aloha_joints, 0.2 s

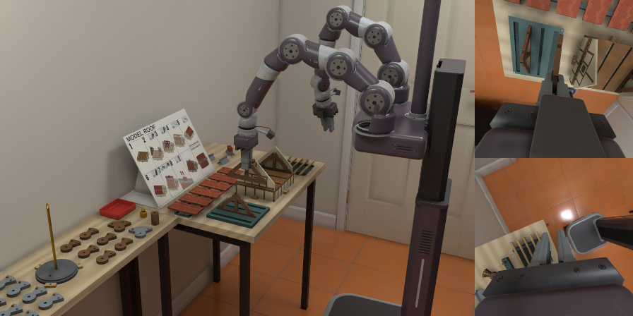R joints 6 28 31 115 -53 22 -28, 319 -283 189, -15 -29 -94, -96 28 7, 18. L joints 2 50 14 87 0 29 -6, 506 205 169, 1 0 -100, -7 -100 0, 11. Torso joints 848. Base. Camera -183 1937 948, 36 -86 -37, -92 -39 0
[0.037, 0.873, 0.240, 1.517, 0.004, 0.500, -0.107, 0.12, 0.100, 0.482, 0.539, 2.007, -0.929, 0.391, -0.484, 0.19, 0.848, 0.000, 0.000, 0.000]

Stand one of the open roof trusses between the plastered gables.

[-0.040, 0.781, 0.213, 1.554, 0.016, 0.598, -0.040, 0.00, 0.101, 0.481, 0.540, 2.007, -0.929, 0.390, -0.484, 0.19, 0.848, 0.000, 0.000, 0.000]
